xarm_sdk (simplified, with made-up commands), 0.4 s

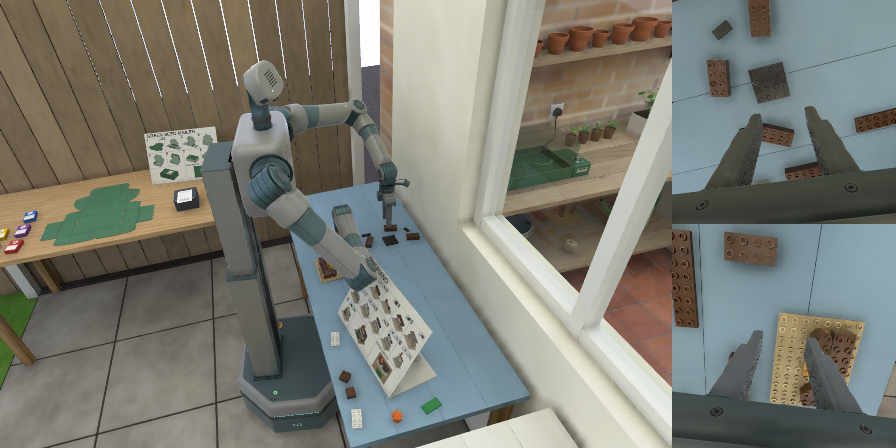R 299 44 77, -1 0 -100, -99 -14 1, 50. L 514 221 147, 0 0 -100, 8 -100 0, 50. Base. Camera 238 -1368 1358, 2 80 -60, 99 -7 -7
right.set_servo_cartesian([299.0, 44.4, 77.2, 179.7, 0.0, -82.2])
right.set_gripper_position(330)
left.set_servo_cartesian([514.2, 221.1, 147.1, 179.9, 0.1, 4.3])
left.set_gripper_position(334)
base.move(0.0, 0.0, 0.0)

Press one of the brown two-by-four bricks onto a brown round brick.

right.set_servo_cartesian([328.3, 6.2, 76.7, 180.0, 0.0, -123.0])
left.set_servo_cartesian([514.5, 220.9, 147.3, 179.9, 0.1, 4.3])
left.set_gripper_position(337)
